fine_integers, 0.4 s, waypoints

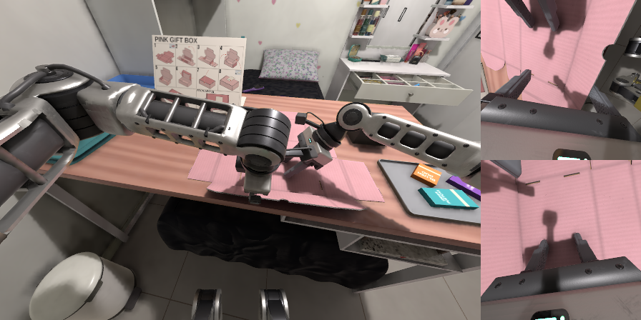R 450 -145 18, 4 54 -84, 100 -7 0, 51. L 373 -43 65, 42 -6 -91, -90 14 -42, 110. Base. Head 0 46. Camera 119 0 385, 70 0 -72, 0 -100 0
44985,-14518,1813,-19655,-18435,-5823,5075,37331,-4273,6462,-18352,21358,-4654,11000,0,0,0,-10,7999

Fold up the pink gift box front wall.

44705,-14409,224,-19769,-18439,-5607,5100,43489,-5160,8830,-18500,21326,-4578,11000,1,-1,-3,-7,7995
